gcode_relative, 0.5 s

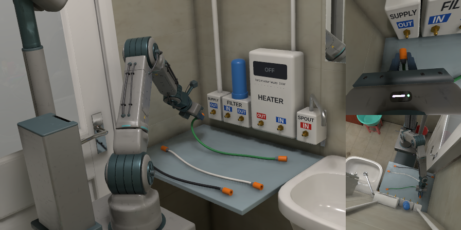R 669 345 935, 73 17 -66, 10 -98 -15, 19. Camera -555 -928 1558, 61 72 -33, 74 -67 -10

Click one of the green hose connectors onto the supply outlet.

G91 G1 X27.7 Y-6.5 Z-2.0 A0.0 B0.0 C-4.1 S0.1
